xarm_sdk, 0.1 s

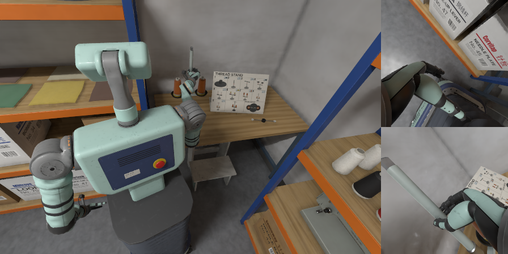R 495 -482 1118, 100 -10 -1, -10 -99 2, 14, tips 13 24 105, 18 51 105, 4 51 106. L 195 262 505, 6 -90 -43, -42 -42 81, 81, tips 13 10 103, 18 -89 104, 3 -89 105. Base. Camera -426 37 1657, 61 -36 -70, -46 -89 6
right.set_servo_cartesian([495.3, -482.0, 1117.6, 111.3, -88.6, 63.0])
right.set_gripper_position(149)
right.move_thumb(12.6, 24.0, 104.7)
right.move_index(18.2, 50.6, 105.0)
right.move_middle(3.8, 50.8, 105.8)
left.set_servo_cartesian([195.1, 261.6, 504.8, 118.1, -23.7, -8.0])
left.set_gripper_position(850)
left.move_thumb(12.8, 10.3, 103.3)
left.move_index(17.8, -89.0, 104.3)
left.move_middle(3.4, -89.5, 105.3)
base.move(0.0, 0.0, 0.0)

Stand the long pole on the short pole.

right.set_servo_cartesian([495.1, -481.8, 1110.8, 196.8, -88.4, -22.0])
right.set_gripper_position(3)
right.move_thumb(14.1, 42.5, 99.1)
right.move_index(17.4, 40.4, 101.3)
right.move_middle(4.0, 42.3, 102.2)
left.set_servo_cartesian([195.1, 261.5, 504.9, 118.2, -23.8, -8.0])
base.move(0.0, -0.1, 0.0)
